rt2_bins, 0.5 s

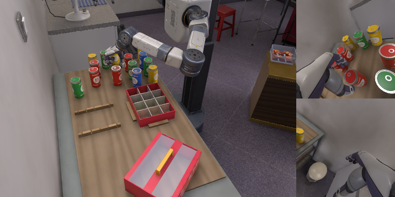R 480 -288 1133, 0 0 -100, 100 0 0, 96, tips 15 -12 123, 21 106 124, 4 106 125, -13 107 122, -28 104 102. L 541 195 968, -1 0 -100, -70 71 0, 62, tips 15 -8 124, 24 -85 126, 7 -85 125, -10 -40 66, -22 -39 60. Camera 736 1254 1649, -26 -71 -66, -94 34 0

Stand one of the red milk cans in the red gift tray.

0 128 128 128 128 128 128 0 128 128 128 128 128 128 128 128 128 128 128 128 128 128 128 128 129 115 128 128 128 106 129 123 128 128 129 128 128 131 128 128 128 128 128 128 128
